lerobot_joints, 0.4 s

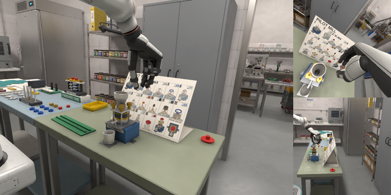R joints 33 -3 108 11 51 -54, 554 -223 255, 1 1 -100, 100 -10 1, 30, tips 21 41 176, 34 92 178, 9 93 177, -14 57 94, -30 56 84. Torso joints 514. Base. Camera 3 -631 371, 80 55 -25, 57 -82 5
{"j1.pos": 33.1, "j2.pos": -3.2, "j3.pos": 107.6, "j4.pos": 10.7, "j5.pos": 51.5, "j6.pos": -53.6, "grip.pos": 22, "thumb_x.pos": 21.2, "thumb_y.pos": 40.7, "thumb_z.pos": 176.5, "index_x.pos": 33.5, "index_y.pos": 92.2, "index_z.pos": 177.6, "middle_x.pos": 8.7, "middle_y.pos": 92.7, "middle_z.pos": 177.5, "ring_x.pos": -14.0, "ring_y.pos": 57.1, "ring_z.pos": 93.9, "little_x.pos": -30.1, "little_y.pos": 55.7, "little_z.pos": 84.4, "t1.pos": 513.9, "forward.pos": 0.0, "left.pos": 0.0, "turn_left.pos": 0.0}

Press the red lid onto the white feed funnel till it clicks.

{"j1.pos": 36.0, "j2.pos": 10.0, "j3.pos": 95.0, "j4.pos": 8.9, "j5.pos": 48.8, "j6.pos": -48.1, "grip.pos": 18, "thumb_x.pos": 21.7, "thumb_y.pos": 44.4, "thumb_z.pos": 175.5, "index_x.pos": 33.6, "index_y.pos": 89.6, "index_z.pos": 177.7, "middle_x.pos": 8.7, "middle_y.pos": 89.2, "middle_z.pos": 177.4, "ring_x.pos": -14.1, "ring_y.pos": 57.1, "ring_z.pos": 94.1, "little_x.pos": -29.6, "little_y.pos": 55.8, "little_z.pos": 84.3, "t1.pos": 513.9, "forward.pos": 0.0, "left.pos": 0.0, "turn_left.pos": 0.0}
